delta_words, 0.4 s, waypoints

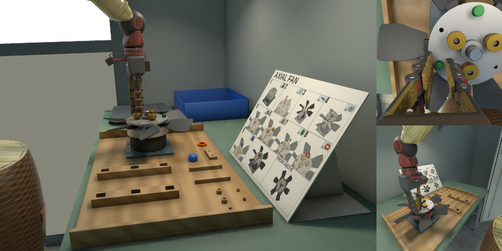R -178 247 1075, -1 100 0, 27 0 -96, 20. Base. Camera 387, -1 28 96, 100 3 0

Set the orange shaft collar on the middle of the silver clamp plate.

R right 2 up 21 open 22 B500500500
